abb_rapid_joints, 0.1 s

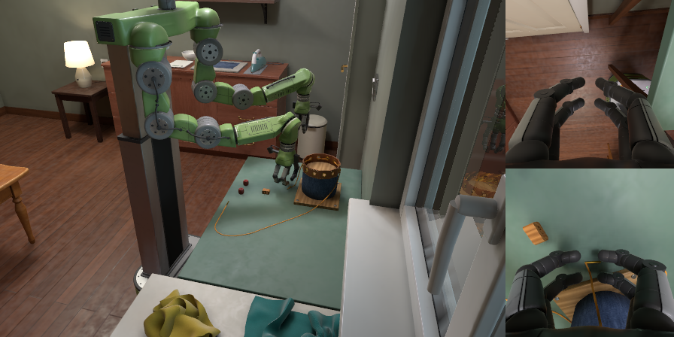R joints -31 -1 61 39 42 -121 -3, 482 45 829, 0 0 -100, 25 97 0, 21, tips 18 -19 131, 18 19 131, -18 18 131, -18 -19 131. L joints 35 -9 70 47 53 -139 108, 442 453 891, 0 0 -100, 0 -100 0, 14, tips 19 15 146, 18 -15 147, -18 -16 146, -18 16 147. Torso joints 711. Base. Camera 818 -1249 1638, -30 82 -49, 94 35 0
T_ROB_R: MoveAbsJ [-31.0,-1.1,60.6,38.6,41.7,-121.2,-3.1], vmax, fine, tool0;
T_ROB_R: g_MoveTo 21.4;
T_ROB_R: Set_thumb [18.4,-18.8,130.8];
T_ROB_R: Set_index [18.4,18.5,130.5];
T_ROB_R: Set_middle [-18.4,18.4,131.1];
T_ROB_R: Set_ring [-18.4,-18.8,131.0];
T_ROB_L: MoveAbsJ [35.1,-8.8,70.4,46.7,52.8,-138.6,107.7], vmax, fine, tool0;
T_ROB_L: g_MoveTo 14.2;
T_ROB_L: Set_thumb [18.5,15.3,146.5];
T_ROB_L: Set_index [18.4,-14.8,147.0];
T_ROB_L: Set_middle [-18.4,-15.5,146.5];
T_ROB_L: Set_ring [-18.4,15.6,146.6];
Set_torso [710.6];
Set_base [0.0,0.0,0.0];

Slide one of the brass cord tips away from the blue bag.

T_ROB_R: MoveAbsJ [-30.5,-0.3,59.6,39.5,42.4,-122.5,-7.9], vmax, fine, tool0;
T_ROB_R: g_MoveTo 21.9;
T_ROB_R: Set_thumb [18.4,-19.1,130.9];
T_ROB_R: Set_index [18.4,18.9,130.5];
T_ROB_R: Set_middle [-18.4,18.8,131.0];
T_ROB_R: Set_ring [-18.4,-19.1,130.9];
T_ROB_L: MoveAbsJ [35.2,-8.9,71.4,46.2,53.6,-139.6,108.4], vmax, fine, tool0;
T_ROB_L: Set_thumb [18.6,15.2,146.7];
T_ROB_L: Set_index [18.4,-15.3,147.1];
T_ROB_L: Set_middle [-18.4,-15.8,146.3];
T_ROB_L: Set_ring [-18.4,15.5,146.7];
Set_torso [704.8];
Set_base [0.0,0.1,0.0];
